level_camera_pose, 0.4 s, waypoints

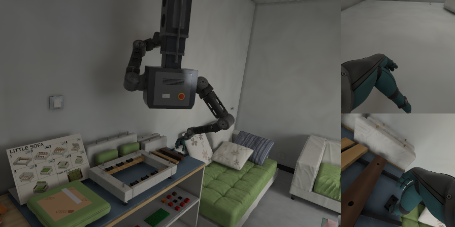R 156 792 1848, 0 100 -1, -67 1 74, 55, tips 15 12 124, 24 82 125, 6 82 125, -10 40 66. L -20 -47 2061, -69 54 48, -40 27 -87, 96, tips 15 12 123, 21 -106 124, 4 -106 125, -13 -107 122. Base. Camera 864, 2 25 97, 100 -9 0
R539698712500600499433501574055t500500500i500500500m500500500r500500500 L495488765431554548460527413096t500500500i500500500m500500500r500500500 B500500500

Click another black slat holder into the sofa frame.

R541702714500600499449501586054i500500501
